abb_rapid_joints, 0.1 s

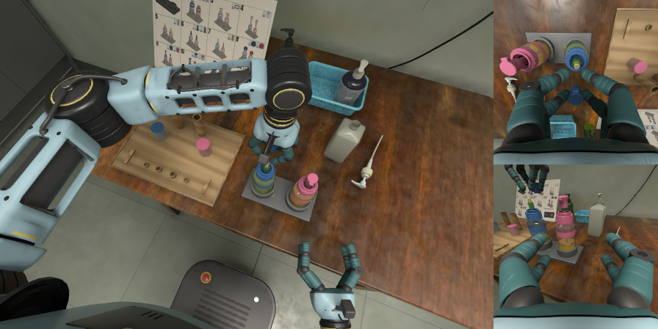R joints -61 52 -12 135 66 34 44, 325 -193 131, 94 33 -7, 33 -94 0, 82, tips 19 -49 131, 19 49 131, -19 49 131, -19 -49 131. L joints 85 13 -80 83 84 -98 -21, 474 -4 216, 0 0 -100, 1 100 0, 14, tips 19 15 131, 19 -15 131, -19 -16 131, -19 16 132. Torso joints 676. Base. Camera 211 -41 711, 39 14 -91, 36 -93 1
T_ROB_R: MoveAbsJ [-61.0,52.1,-11.7,135.3,66.2,34.3,43.9], vmax, fine, tool0;
T_ROB_R: g_MoveTo 82.2;
T_ROB_R: Set_thumb [18.6,-49.0,130.9];
T_ROB_R: Set_index [18.6,49.5,130.6];
T_ROB_R: Set_middle [-18.6,49.0,131.2];
T_ROB_R: Set_ring [-18.6,-49.4,130.7];
T_ROB_L: MoveAbsJ [85.3,12.7,-80.2,83.4,84.3,-98.4,-20.8], vmax, fine, tool0;
T_ROB_L: g_MoveTo 13.8;
T_ROB_L: Set_thumb [18.7,14.9,131.0];
T_ROB_L: Set_index [18.6,-15.1,131.0];
T_ROB_L: Set_middle [-18.6,-16.0,131.4];
T_ROB_L: Set_ring [-18.6,16.4,131.8];
Set_torso [676.4];
Set_base [0.0,0.0,0.0];

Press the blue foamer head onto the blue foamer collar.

T_ROB_R: g_MoveTo 82.4;
T_ROB_R: Set_thumb [18.6,-49.7,131.0];
T_ROB_R: Set_index [18.6,50.1,131.4];
T_ROB_R: Set_middle [-18.6,49.7,131.1];
T_ROB_R: Set_ring [-18.6,-49.5,130.6];
T_ROB_L: MoveAbsJ [85.2,13.0,-80.2,83.7,84.2,-98.3,-20.8], vmax, fine, tool0;
T_ROB_L: g_MoveTo 14.2;
T_ROB_L: Set_thumb [18.7,15.0,131.1];
T_ROB_L: Set_index [18.6,-15.4,131.0];
T_ROB_L: Set_middle [-18.6,-5.8,127.5];
T_ROB_L: Set_ring [-18.6,5.4,128.4];
Set_base [0.0,0.1,0.0];
